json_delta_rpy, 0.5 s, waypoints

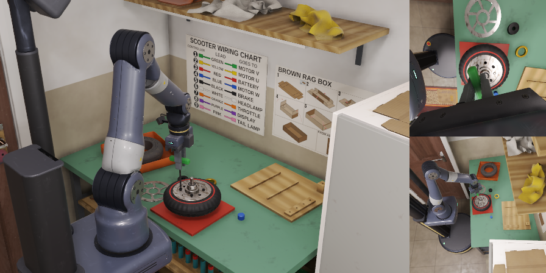R 393 129 189, 0 0 -100, 93 35 0, 15. Base. Camera -595 -1011 1060, 62 64 -45, 72 -70 -1

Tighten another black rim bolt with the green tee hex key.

{"arm": {"position": {"x": 1.5, "y": 1.5, "z": -6.0}, "rotation": {"roll": -0.1, "pitch": -0.1, "yaw": 48.2}, "grip": 0.00}, "base": {"forward": 0.2, "left": -0.1, "turn_left": 0.0}}
